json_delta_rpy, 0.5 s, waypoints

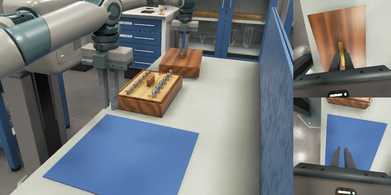R 470 -315 133, 0 0 -100, 100 -3 0, 16. L 521 402 77, 0 0 -100, 99 11 0, 14. Base. Camera 788 -891 484, -30 84 -45, 94 34 0

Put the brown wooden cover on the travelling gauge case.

{"right": {"rotation": {"roll": 0.0, "pitch": -0.3, "yaw": 0.0}}, "left": {"position": {"x": -11.2, "y": -57.2, "z": 70.0}, "rotation": {"roll": 0.2, "pitch": -0.1, "yaw": -0.4}, "grip": 0.00}, "base": {"forward": 0.2, "left": 0.0, "turn_left": 0.0}}
